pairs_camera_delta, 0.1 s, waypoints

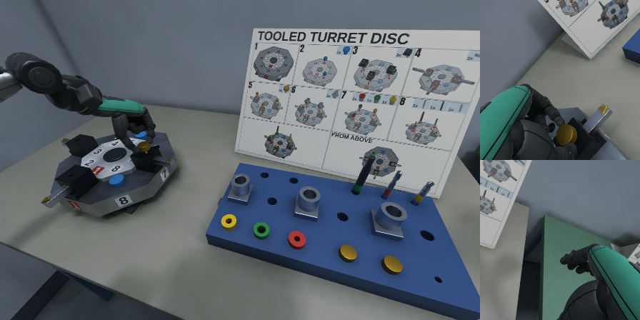R 475 -13 100, 4 76 65, 67 -50 55, 96, tips 15 -12 123, 21 106 124, 4 106 125, -13 107 122, -28 104 102. L -240 -41 498, 5 76 65, -54 57 -62, 16, tips 17 -25 125, 16 -67 125, 6 -45 69, -10 -42 62, -21 -40 57. Base. Head 17 32. Camera 383, -5 -76 -65

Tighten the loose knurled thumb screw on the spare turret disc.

R: position x=+0 y=+0 z=+0 rotation rx=-0.1 ry=+0.0 rz=-0.1 | L: position x=+0 y=-1 z=+0 rotation rx=-0.5 ry=+0.0 rz=+0.1 grip=-16 thumb thumb_x=-2 thumb_y=-14 thumb_z=-3 index index_x=+2 index_y=+15 index_z=-3 middle middle_x=+0 middle_y=+0 middle_z=+0 ring ring_x=+0 ring_y=+0 ring_z=+0 little little_x=+0 little_y=+0 little_z=+0 | base forward=+0 left=+1 turn_left=+0.0 | head pan=-0.9 tilt=+0.1
